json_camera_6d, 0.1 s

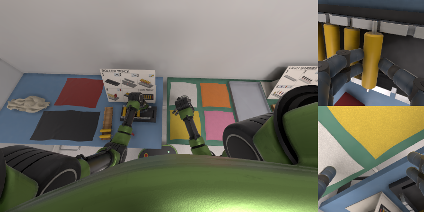R 151 11 912, -11 32 94, -55 77 -33, 99, tips 0 -59 145, 12 58 147, -12 57 146. L -164 43 964, -38 36 85, 93 18 33, 18, tips 0 18 145, 12 -17 146, -12 -17 147. Base. Head -9 66. Camera 1764, 0 -41 -91
{"right": {"position": [0.151, 0.011, 0.912], "rotation": [0.829, 0.551, -0.091, -0.547, 0.768, -0.332], "gripper": 0.099, "thumb": [0.000, -0.059, 0.145], "index": [0.012, 0.058, 0.147], "middle": [-0.012, 0.057, 0.146]}, "left": {"position": [-0.164, 0.043, 0.964], "rotation": [0.035, -0.915, 0.403, 0.926, 0.182, 0.332], "gripper": 0.018, "thumb": [0.000, 0.018, 0.145], "index": [0.012, -0.017, 0.146], "middle": [-0.012, -0.017, 0.147]}, "base": [0.000, 0.000, 0.000], "head": [-0.149, 1.149]}

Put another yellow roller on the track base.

{"right": {"position": [0.151, 0.011, 0.912], "rotation": [0.829, 0.551, -0.091, -0.547, 0.769, -0.331], "gripper": 0.100, "thumb": [0.000, -0.059, 0.145], "index": [0.012, 0.058, 0.147], "middle": [-0.012, 0.058, 0.146]}, "left": {"position": [-0.164, 0.047, 0.972], "rotation": [0.035, -0.915, 0.402, 0.926, 0.181, 0.331], "gripper": 0.003, "thumb": [0.000, 0.003, 0.139], "index": [0.012, -0.006, 0.142], "middle": [-0.012, -0.005, 0.142]}, "base": [0.000, 0.000, 0.000], "head": [-0.149, 1.149]}
